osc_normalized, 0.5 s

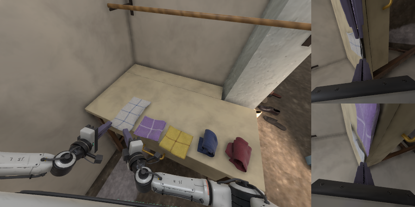R 416 189 810, 79 53 -31, -45 16 -88, 2. L 449 288 813, 88 -13 -47, -44 16 -88, 2. Base. Head 6 49. Camera 148 8 1355, 66 7 -75, 10 -100 0

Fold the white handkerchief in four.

[-0.052, 0.019, 0.112, 0.090, 0.233, 0.005, 1.00, -0.055, 0.014, 0.113, 0.089, 0.226, -0.004, 0.99, 0.000, 0.000, 0.000, 0.000, 0.000]
